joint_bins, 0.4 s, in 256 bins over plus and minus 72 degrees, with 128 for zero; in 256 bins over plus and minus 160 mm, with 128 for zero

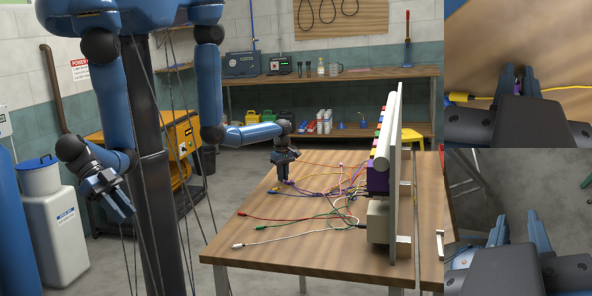R joints 52 -9 129 40 -99 -56, 392 -388 252, 65 20 -73, 30 -95 0, 28. L joints 75 -10 99 -5 -88 89, 136 498 24, -8 2 -100, 28 96 0, 14. Torso joints 841. Base. Camera 1340 -865 681, -73 63 -27, 67 74 -10

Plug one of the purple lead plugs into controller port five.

128 128 128 128 128 128 77 128 128 127 128 129 128 1 128 128 128 128
